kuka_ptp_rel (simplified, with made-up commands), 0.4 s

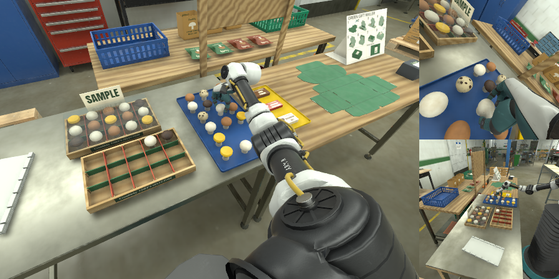R joints 41 43 55 49 -67 -26, 547 -588 913, 0 0 -100, 100 2 0, 26, tips 15 17 124, 15 72 125, 7 44 71, -10 40 63, -21 39 57. Torso joints 369. Base. Head -43 46. Camera 63 -61 1470, 49 -47 -73, -68 -73 1

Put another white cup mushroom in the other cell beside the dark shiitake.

PTP_REL {A1 -9.44, A2 1.53, A3 22.53, A4 1.02, A5 -7.08, A6 12.17}
GRIP(10.8)
SET_middle({middle_x 0.0, middle_y 0.1, middle_z -2.9})
SET_ring({ring_x 0.1, ring_y -0.1, ring_z -2.8})
SET_little({little_x -0.4, little_y 1.0, little_z -1.6})
